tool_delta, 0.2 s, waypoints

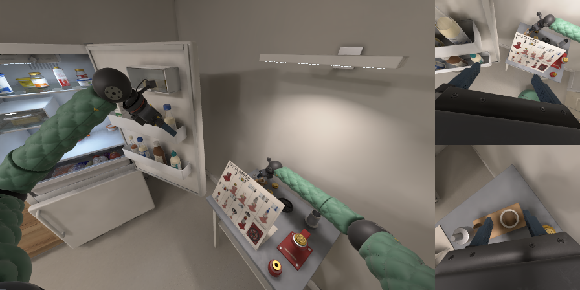R 351 808 812, -10 86 50, 98 0 21, 66. L -206 247 515, 38 81 46, 70 8 -71, 110. Base. Camera 1684, 0 54 84, 100 0 0

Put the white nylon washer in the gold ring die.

R487500520 L500500500500500500500 B500500500
